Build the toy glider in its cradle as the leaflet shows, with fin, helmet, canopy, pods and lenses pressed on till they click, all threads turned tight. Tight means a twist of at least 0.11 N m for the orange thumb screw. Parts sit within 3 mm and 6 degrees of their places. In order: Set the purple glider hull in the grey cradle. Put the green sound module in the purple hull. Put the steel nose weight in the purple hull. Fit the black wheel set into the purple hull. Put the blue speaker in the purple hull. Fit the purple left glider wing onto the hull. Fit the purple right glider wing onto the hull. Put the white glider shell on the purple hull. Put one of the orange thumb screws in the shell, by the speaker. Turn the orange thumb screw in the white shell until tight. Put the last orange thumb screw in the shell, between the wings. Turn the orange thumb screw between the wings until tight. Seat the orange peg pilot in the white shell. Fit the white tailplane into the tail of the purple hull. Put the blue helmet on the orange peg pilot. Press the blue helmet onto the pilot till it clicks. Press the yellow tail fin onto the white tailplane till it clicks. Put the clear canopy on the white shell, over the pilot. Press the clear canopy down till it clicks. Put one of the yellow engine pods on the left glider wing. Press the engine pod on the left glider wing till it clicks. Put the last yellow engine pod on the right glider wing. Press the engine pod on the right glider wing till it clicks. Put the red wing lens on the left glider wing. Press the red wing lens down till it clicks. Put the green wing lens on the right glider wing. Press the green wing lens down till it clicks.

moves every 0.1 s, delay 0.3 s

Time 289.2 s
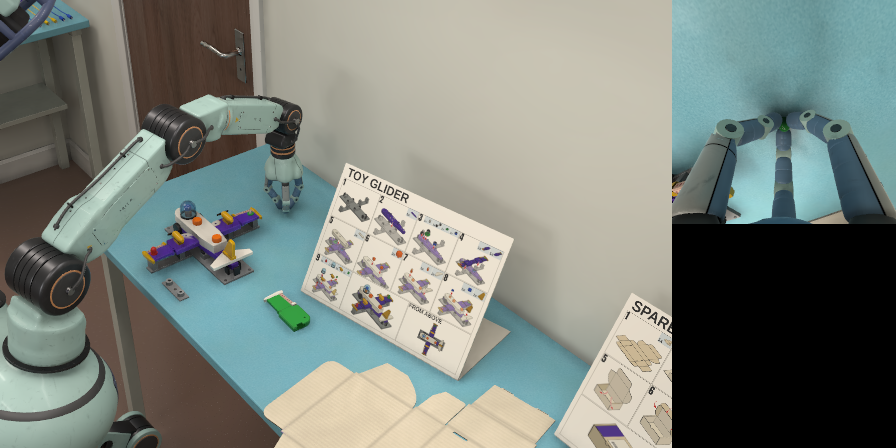C535 R475820730500600500592500461008t500489646i510506646m489506646e424733664

R480474480500531500500
R474475474500540500500
R472478471500545500500
R473483472500543501500
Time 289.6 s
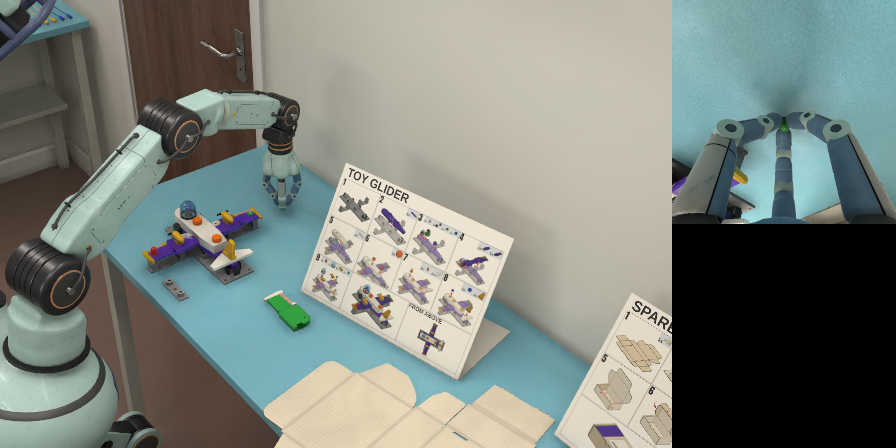C535 R473814727500600500585500448008t500489646i510506646m489506646e422726661

R476487476499538501500
R483494483499528501500
R489500489499518500500
R495501495500508500500
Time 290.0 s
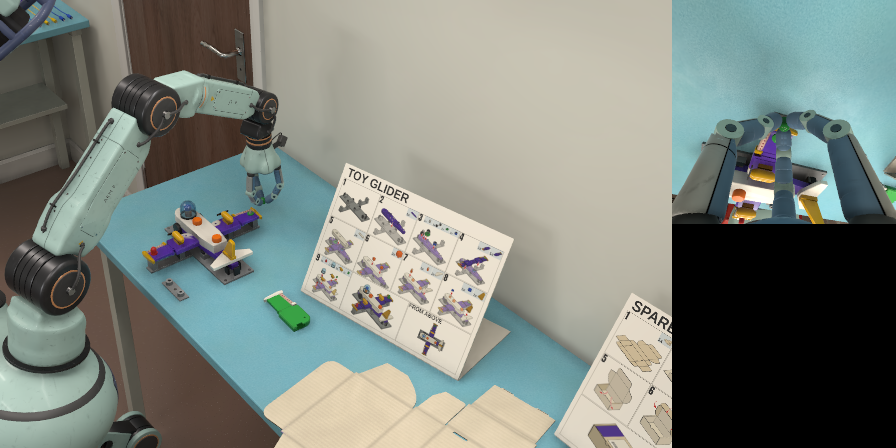C535 R461805715501600501539501408008t500489646i510506646m489506646e413708651

R499500499500502500500
hold
hold
R500505501
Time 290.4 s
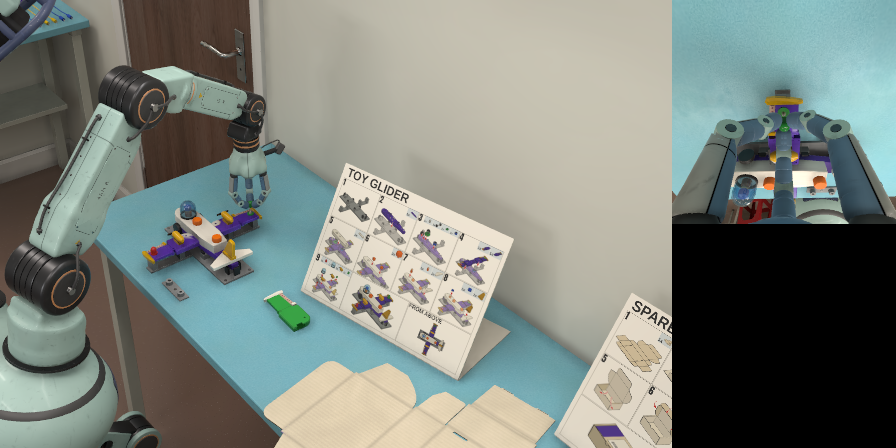C535 R455804710500600500510500401008t500489646i510506646m489506646e410703647

R500510501
R500510501
R500507501
R500506500
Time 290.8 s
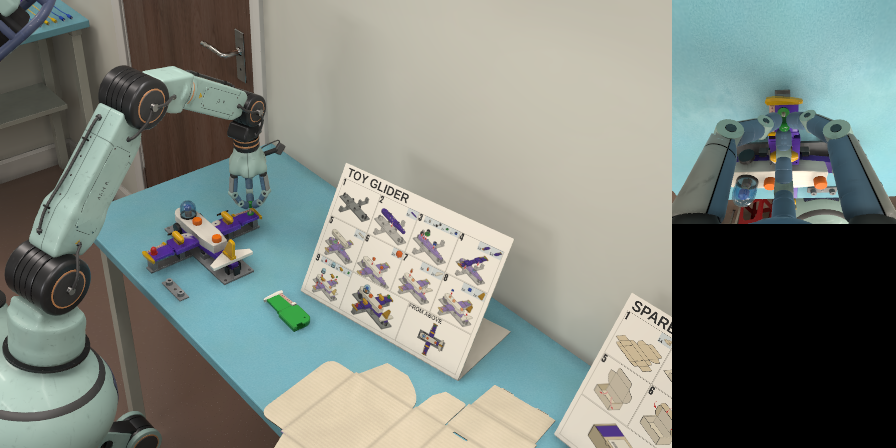C535 R456804710500600500510500400008t500489646i510506646m489506646e410703647

R500505500
R499503501
hold
hold
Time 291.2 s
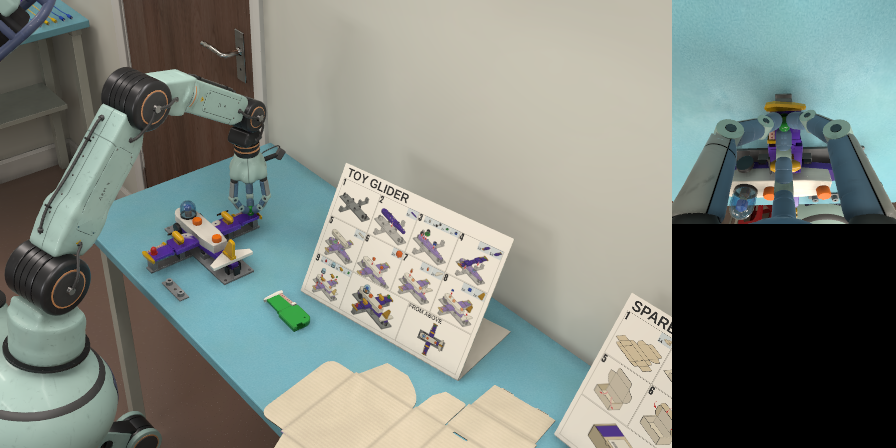C535 R455808710500600500510500400008t500489646i510506646m489506646e411705648

hold
Rt500505498i494497497m506496497
Rt500499500i499500500m501500500
Rt500498500i502501500m498501500
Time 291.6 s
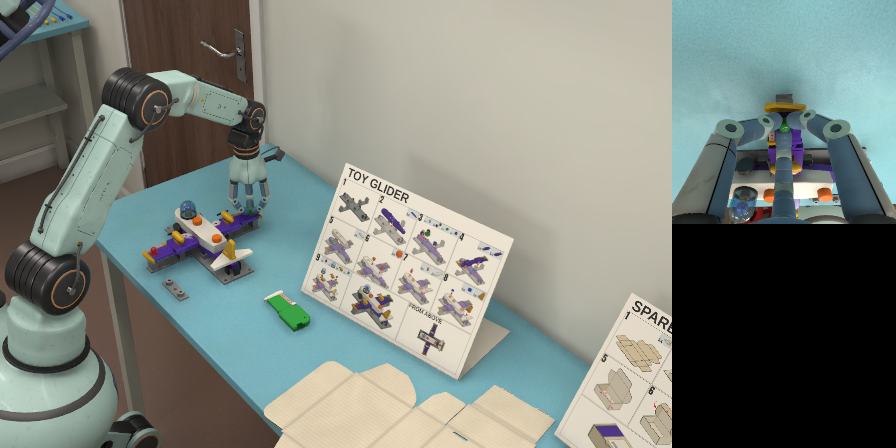C535 R455809710500600500510500400007t500489646i510506646m489506646e411705648

Rt500496500i503502500m497502500
hold
hold
Rt500498500
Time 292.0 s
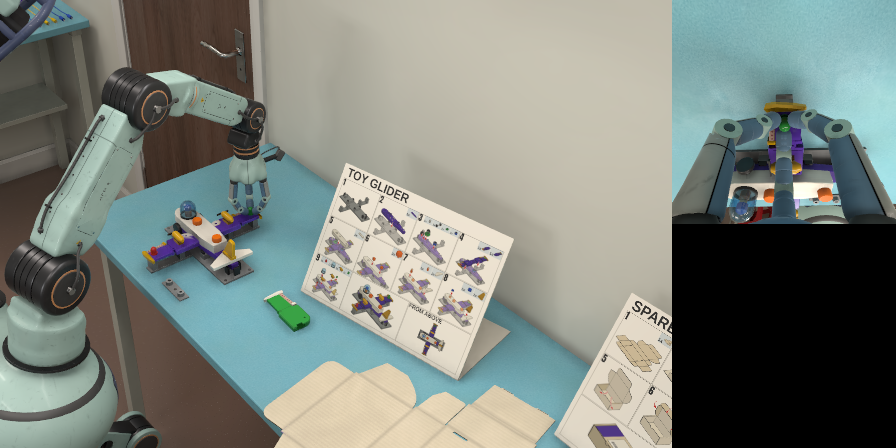C535 R455809710500600500510500400011t500487646i512507646m488507646e411705648

Rt500499500
R500497500
R500492500i500499500
R500489500i501500500
R500489499t500499500m499501500
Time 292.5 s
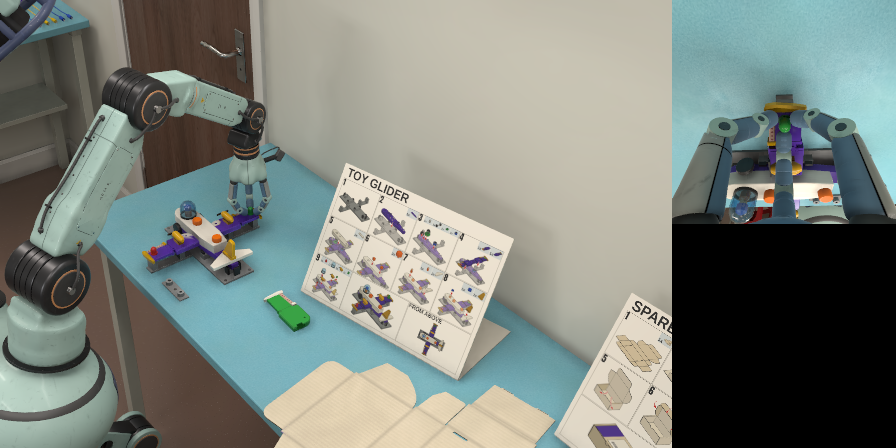C535 R455809710500600500510500400016t500484646i514508646m486508646e411705648

R500493499
Rt500499501
R501499500
Rt500504501i497498501m503498501
